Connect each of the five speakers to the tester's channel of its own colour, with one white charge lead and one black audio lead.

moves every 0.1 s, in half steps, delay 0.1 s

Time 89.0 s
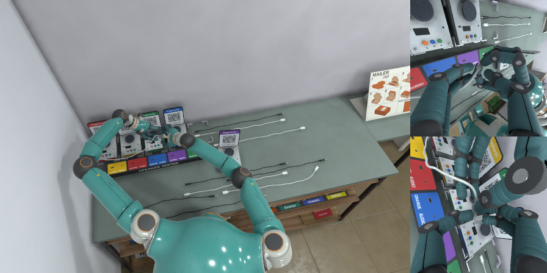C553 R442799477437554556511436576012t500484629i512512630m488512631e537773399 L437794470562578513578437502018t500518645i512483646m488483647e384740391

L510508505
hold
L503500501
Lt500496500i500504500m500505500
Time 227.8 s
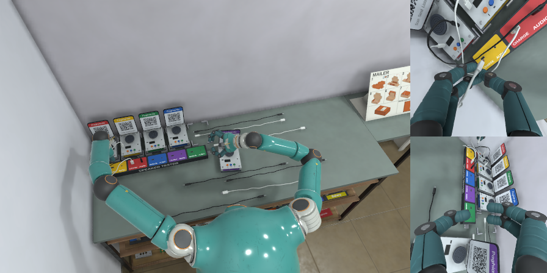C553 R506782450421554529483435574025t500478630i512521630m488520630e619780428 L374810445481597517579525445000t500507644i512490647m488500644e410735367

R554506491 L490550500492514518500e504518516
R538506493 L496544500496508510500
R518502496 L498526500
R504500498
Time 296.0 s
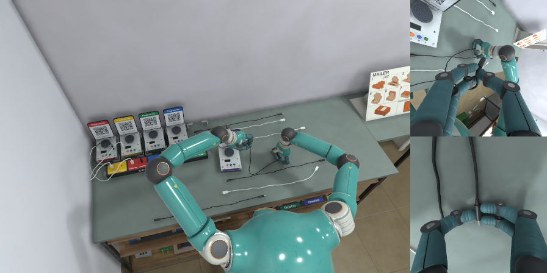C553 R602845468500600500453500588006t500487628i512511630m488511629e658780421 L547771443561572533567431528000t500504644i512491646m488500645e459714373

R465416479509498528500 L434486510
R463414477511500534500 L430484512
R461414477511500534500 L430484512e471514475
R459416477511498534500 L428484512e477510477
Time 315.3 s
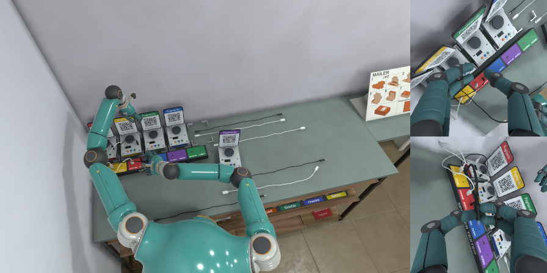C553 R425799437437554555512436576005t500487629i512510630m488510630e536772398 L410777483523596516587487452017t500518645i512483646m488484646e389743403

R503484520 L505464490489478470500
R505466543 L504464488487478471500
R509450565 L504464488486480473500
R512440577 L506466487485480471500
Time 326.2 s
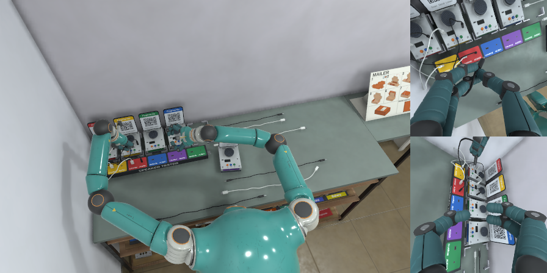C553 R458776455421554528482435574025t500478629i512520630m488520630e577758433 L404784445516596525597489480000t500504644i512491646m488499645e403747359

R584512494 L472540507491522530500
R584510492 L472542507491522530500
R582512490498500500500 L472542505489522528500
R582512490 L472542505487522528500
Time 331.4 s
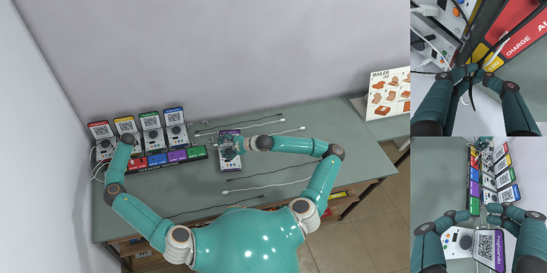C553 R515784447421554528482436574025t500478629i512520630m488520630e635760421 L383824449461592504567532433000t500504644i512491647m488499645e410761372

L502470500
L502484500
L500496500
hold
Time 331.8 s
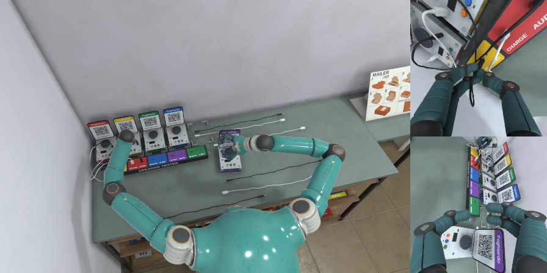C553 R516784447421554528482436574025t500478629i512520630m488520630e635760420 L384819449461592505567532433000t500504644i512491647m488499645e410758372

hold
L502504500502500498500
L502508500
L502510500
L500508500
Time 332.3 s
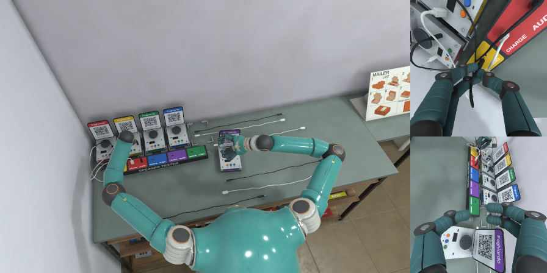C553 R516784447421554528482436574025t500478629i512520630m488520630e635760420 L384820449462592506568532434000t500504644i512491647m488499645e409759372

L500504500
hold
hold
L500504500498500500500
L502508502498500502500
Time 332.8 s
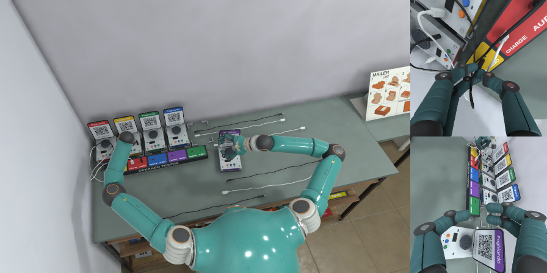C553 R516784447421554528482436574025t500478629i512520630m488520630e635760420 L384821449462592506568532434000t500504644i512491647m488499645e409759372

hold
L500502500
hold
hold
L498506498
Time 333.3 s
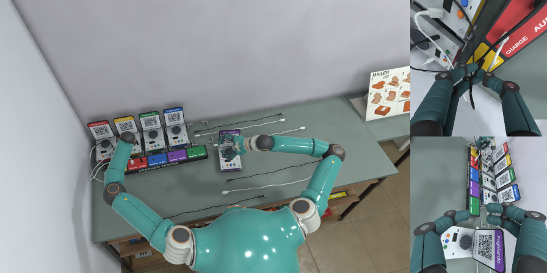C553 R516784447421554528482436574025t500478629i512520630m488520630e635760420 L384822449461592505567532433000t500504644i512491647m488499645e410760372

L496510498500500498500
L496510498
L498508498
L500512500
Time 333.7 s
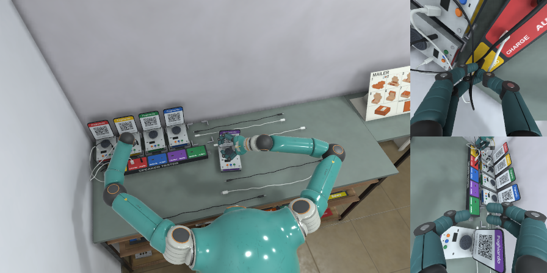C553 R516784447421554528482436574025t500478629i512520630m488520630e635760420 L383823449462592505568532433000t500504644i512491647m488499645e410761372

L500514500
L500512500
hold
hold
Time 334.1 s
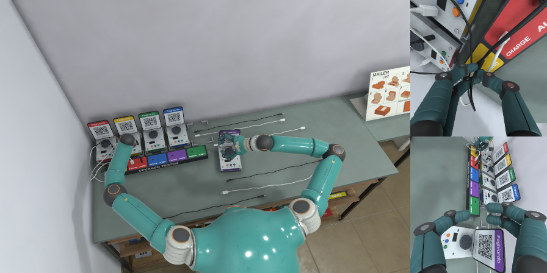C553 R516784447421554528482436574025t500478629i512520630m488520630e635760420 L383825449461592505568532434000t500504644i512491647m488499645e410761372

L500510498
L500514498
L498516498
L498518498
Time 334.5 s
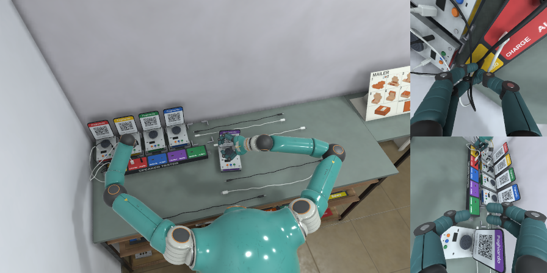C553 R516784447421554528482436574025t500478629i512520630m488520630e635760420 L384825449461592505568532434000t500503644i512491647m488499645e410762372

L500520496
L500522496
L498520498
L498516498
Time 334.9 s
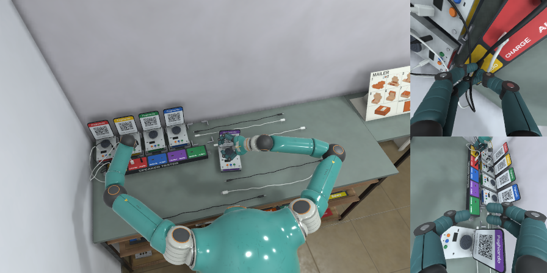C553 R516784447421554528482436574025t500478629i512520630m488520630e635760420 L384827448461592506568532434000t500503644i512490647m488499645e410762372

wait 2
L498510498
L498506498
L498500498
L500496500
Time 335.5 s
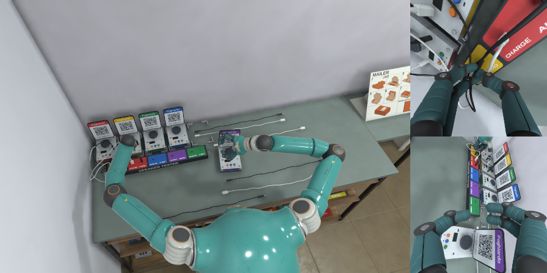C553 R516784447421554528482436574025t500478629i512520630m488520630e635760420 L384827448461592505568532434000t500503644i512490647m488499645e410762372

hold
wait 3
L500502498
L500506498i500517492
Lt500491494i500511495m500505497
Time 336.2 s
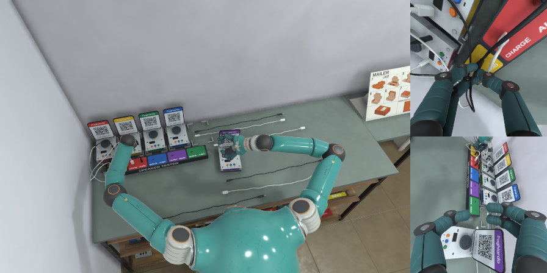C553 R516784447421554528482436574025t500478629i512520630m488520630e635760420 L384827449462592505568532433000t500503644i512490647m488499645e410762372

Lt500506499i500499498m500491500
Lt500517502i500491500m500482502
Lt500518502i500489500m500482502
Li500489501
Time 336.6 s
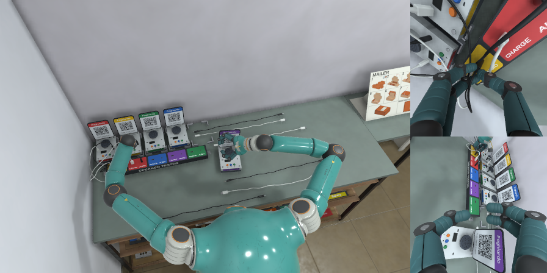C553 R516784447421554528482436574025t500478629i512520630m488520630e635760420 L384827448462592505568532433000t500508643i512488646m488493645e410762372

Lt500506500i500495500
Li500499500m500498500
hold
hold
R500498500 L500492502
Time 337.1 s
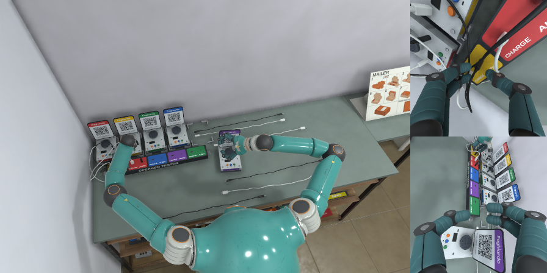C553 R516784447421554528482436574025t500478629i512520630m488520630e635760420 L384827448462592505568532433024t500521645i512479646m488480647e410762372

R500496500 L502482504
R500494500 L508472508
R502492500 L514464514
R502492500 L519460523
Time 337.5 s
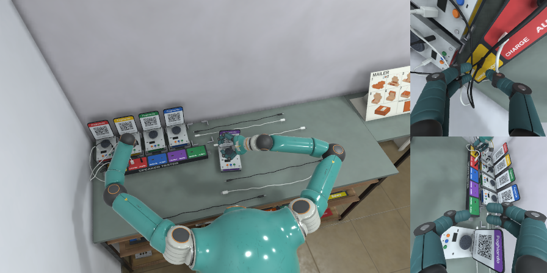C553 R516783447421554528482436574025t500478629i512520630m488520630e635759421 L384824449462592505568532433024t500521645i512480646m488480647e410761373

R500492500 L523458527
R498492500 L523448527
R500492500 L517438520502498498500
R500494500 L512440510506492490500
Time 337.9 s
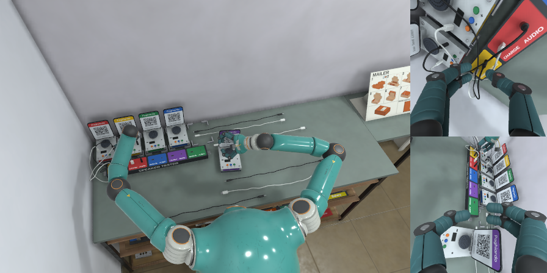C553 R516781447421554528482436574025t500478629i512520630m488520630e635758421 L389814454462592505568532433024t500521645i512480646m488480647e414757377

R500494500 L504446500512484482500
R500492500 L502450496515478476500
R500490500 L504454496515476474500
R500492500 L508456496513478474500
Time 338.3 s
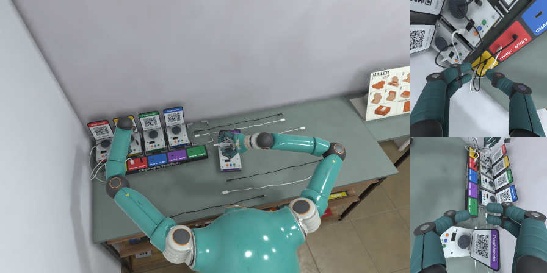C553 R516779447421554528482436574025t500478629i512520630m488520630e635757421 L391801456472596509578528444024t500521645i512480646m488480647e414752377

R500492500 L510456496513478474500
R500492502 L510456496513476474500
R500492500 L510458496511476474500
R500492500 L514460496509478474500
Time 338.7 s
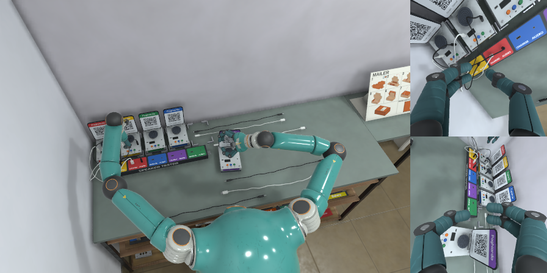C553 R516777447421554528482436574025t500478629i512520630m488520630e635757421 L393791455489598515591516461024t500521645i512480646m488480647e412749374

R500490500 L516460494507478474500
R500492500 L518460495505478472500
R500492500 L518460495505478472500
R500492502 L520462495505478472500
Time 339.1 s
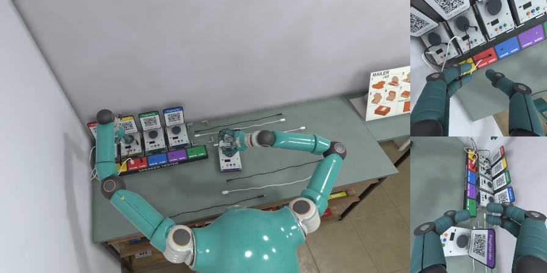C553 R516775447421554528482436574025t500478629i512520630m488520630e635756421 L397782454506598520597498477024t500521645i512480646m488480647e412746373

R500492500 L522464493503478472500
R500492500 L524466493501478470500
R500492500 L526466495501478470500
R500492500 L528468493499478472500
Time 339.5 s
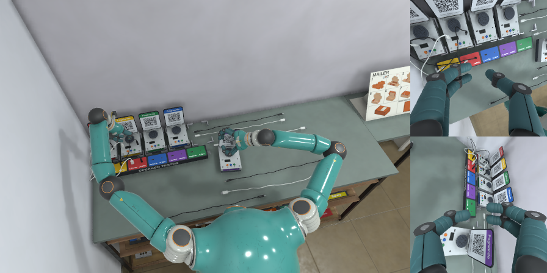C553 R516774447421554528482436574025t500478629i512520630m488520630e635755421 L402774453524594525597477494024t500521645i512480646m488480647e411744372

R500492500 L528470491499478472500
R500492500 L528470493499480470500
R500492500 L530470493497480468500
R500492500 L532474493495480468500
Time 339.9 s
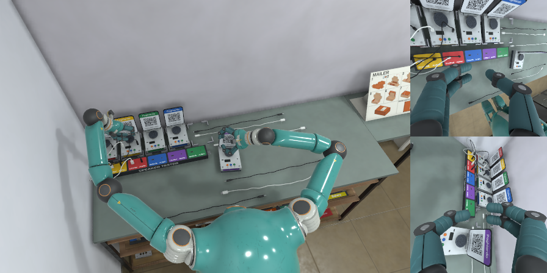C553 R516772447421554528482436574025t500478629i512520630m488520630e635754421 L410765451542586530588454511024t500521645i512480646m488480647e409744369

R500492500 L534474491493482470500
R500492500 L534476491493484470500
R500492500 L534478491493484470500
R500492500 L534480491495488480500
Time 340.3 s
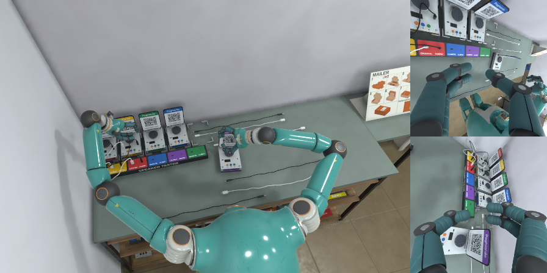C553 R516770447421554528482436574025t500478629i512520630m488520630e634753421 L417760449555577532574438524024t500521645i512480646m488480647e407746366

L532482493498494490500e491496482
R500498500 L522490497
R500500500498500500500 L508496498500500498500
hold
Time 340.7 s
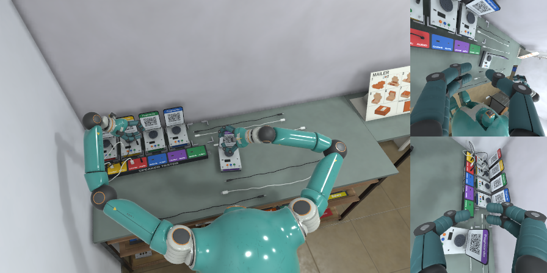C553 R516769447420554528482435574025t500478629i512520630m488520630e634753421 L424756448560572534566431529024t500521645i512480646m488480647e405746363

hold
hold
R500500500 B496497500
B489490500
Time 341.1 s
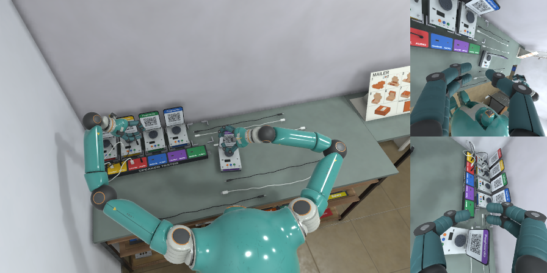C553 R516769447421554527482436575025t500478629i512520630m488520630e634753421 L424756448561572534566431529024t500521645i512480646m488480647e405746363

B481482500
B474476500
L506496496 B469471500
B466468500
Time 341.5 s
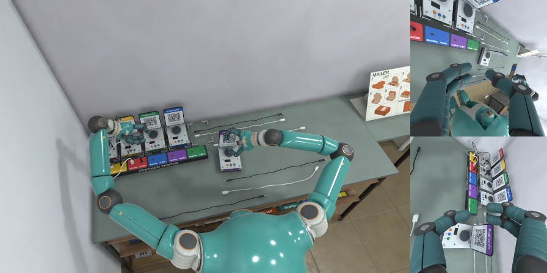C553 R524769442421554527482436575025t500478629i512520630m488520630e643753415 L432756442561572533566431529024t500521645i512480646m488480647e414746357

B465468500
B466469500
B469471500
B474475500
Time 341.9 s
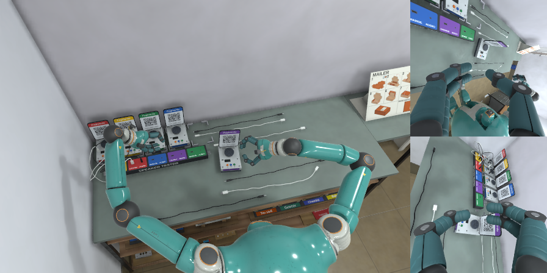C553 R541769430420554527482436575025t500478629i512520630m488520630e660753404 L449756430561572534566431529024t500521645i512480646m488480647e431746346

B480481499
B487487499
B494495500
hold
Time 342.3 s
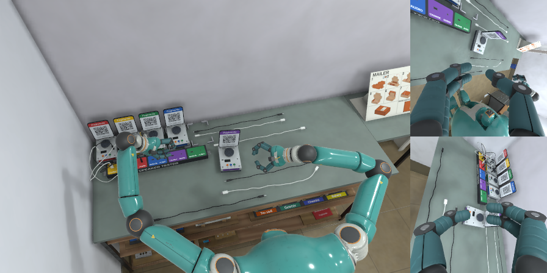C553 R553769423420554527482436575025t500478629i512520630m488520630e671753396 L461756423561572534566431529024t500521645i512480646m488480647e442746339

hold
hold
hold
hold
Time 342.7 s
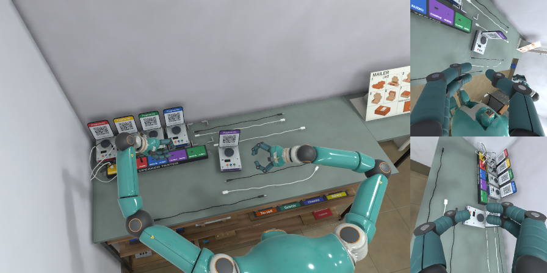C553 R552769423421554527482436575025t500478629i512520630m488520630e671753396 L460757424561572533566431529024t500521645i512480646m488480647e442746339

hold
hold
hold
hold
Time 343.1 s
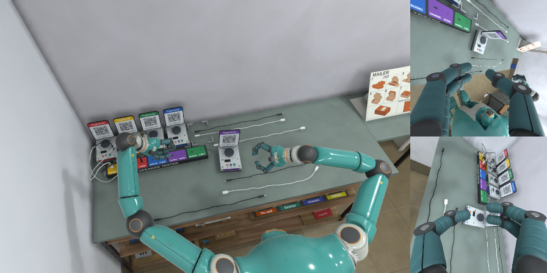C553 R552769423421554527482436575025t500478629i512520630m488520630e671753396 L460756423561572533566431529024t500521645i512480646m488480647e442746339

R500500500468522511500 L504502500
R500500500437544522500 L508504502
R500500500427552524500 L512506504
R500500500425552524500 L514508504
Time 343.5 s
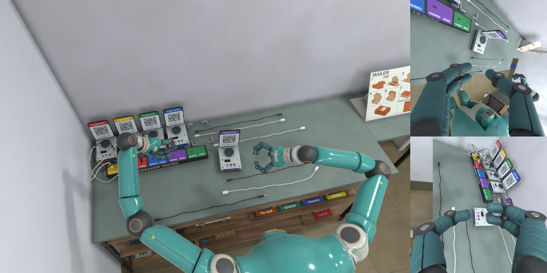C553 R553769423420554527505461592025t500478629i512520630m488520630e671754396 L461757424561572533566431529024t500521645i512480646m488480647e442746338

R500500500423552526500 L516508504
R500500500425554526500t500497500i500504500m500504500e500504500 L516508504t500497501i500503500m500503500
R500500500425554526500t500494500i500507500m500507500 L516508504t500496499i500503499m500504499
R500500500425552526500 L514508504t500498500i500503500m500503500
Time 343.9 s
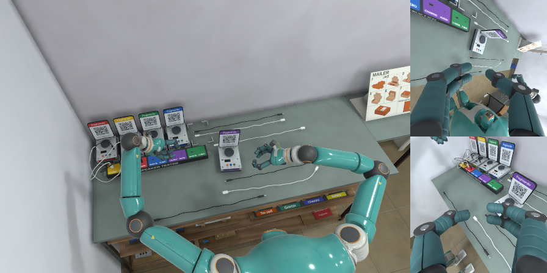C553 R552769423421554528544520588028t500477629i512522630m488521630e670755397 L465759425561572533566431529022t500520645i512481646m488481647e442747338

R500502500425552526500 L514510504t500495498i500504499m500505498
R500500500425552526500 L516508504t500489496i500509497m500510497
R500500500425552524500e498502502 L516508504t500499500i500501500m500502500
R500500500425552524500 L516508504t500503502i500498501m500497501
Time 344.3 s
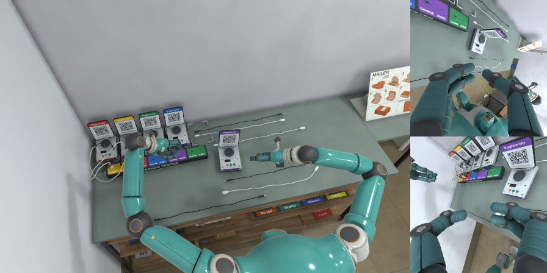C553 R552769423421554527561573532038t500472629i512527630m488527630e670758397 L469761426561572533566431529006t500512643i512488644m488489645e442748338

R500498500425554526500 L514506504m500494502
R500500500423554526500 L514506504
R500500500425552526500 L516508504
R498504500429548524500 L516508504
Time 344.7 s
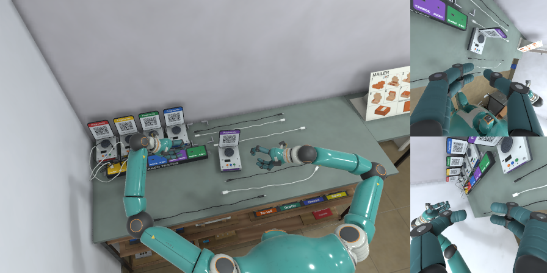C553 R553769423421554527547583471038t500472629i512527630m488527630e669759398 L472762427561572533566431529016t500517645i512483646m488484646e442749339

R488522498456530513500e490512506 L516508504
R478544495482512502500e484514510 L516508504
R472554493486508490500 L514508504
R470558493481510479500 L514510504
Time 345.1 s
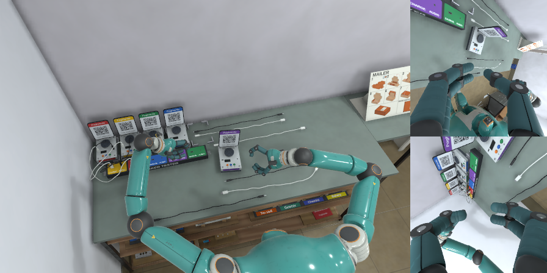C553 R549776422422557526533573440038t500472629i512527630m488527630e667763399 L475764428561572533566431530017t500518646i512483646m488483647e442750339

R468558493479512475500 L516508504
R468560491477512473500 L516508504
R470560493479514473500 L514508504
R470560493479514473500 L514508504
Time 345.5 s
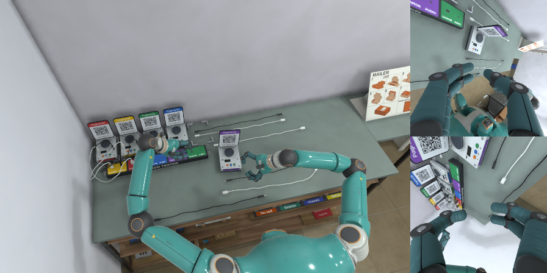C553 R542791420438576521539552424038t500472629i512527630m488527630e650764406 L479766429561572533566431530017t500518646i512483646m488483647e442751340

R470560493481516473500 L516508504
R470560493481516473500 L516506504
R470560493483516474500 L514506504
R470562493483518472500 L516508504
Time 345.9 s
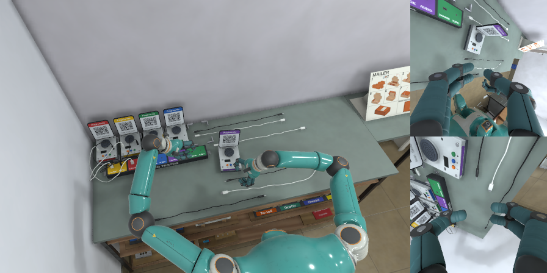C553 R536805419457589514538532413038t500472629i512527630m488527630e634766409 L482768430561572533566431530017t500518646i512483646m488483647e442752341

R472562495485518472500 L516508504
R472562495485518472500 L516508504
R472560493487518474500 L516508504
R472562493487518472500 L516508504
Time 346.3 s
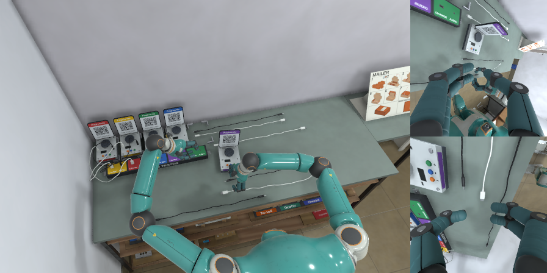C553 R531817418477597508531515406038t500472629i512527630m488527630e620767409 L485769431561572533566431530017t500518646i512483646m488483647e443753341

R474562495489518472500 L514508504
R474562495491518474500 L514508502
R480556495494512482500 L512506502
R488546498496506490500 L508504502
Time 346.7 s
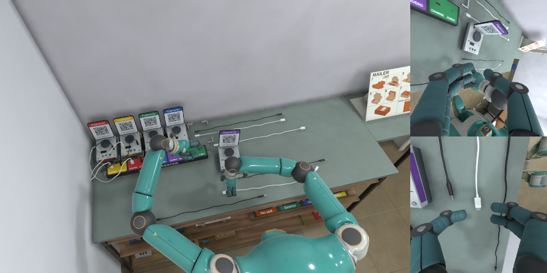C553 R525831416497600501520501402038t500472629i512527630m488527630e602770405 L488771431561572533566431530017t500518646i512483646m488483647e443753342

R496526500 L506502502
hold
hold
hold
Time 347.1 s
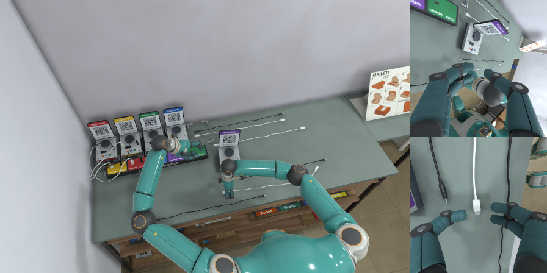C553 R525836416500600500519500402038t500472629i512527630m488527630e597773402 L489771432561572533566431530017t500518646i512483646m488483647e443754343

R492526504500496500500t500506500i500496500m500496500
R484550506500492500500m500495500
R486548504i500495500
R494532502t500501500i500499500m500499500
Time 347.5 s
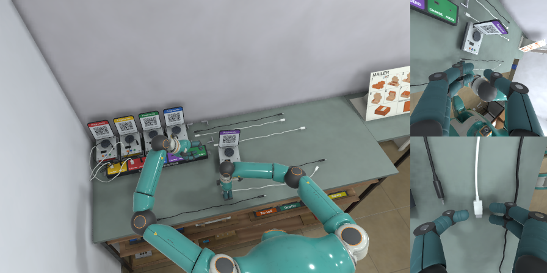C553 R522842417500600500522500403030t500477629i512524630m488524630e595776401 L489772432561572533566431530017t500518646i512483646m488483647e443754343

R500522500i500499500m500499500
R502516500i500498500m500498500
Rt500499500i500499500m500499500
Rt500501500i500497500m500497500
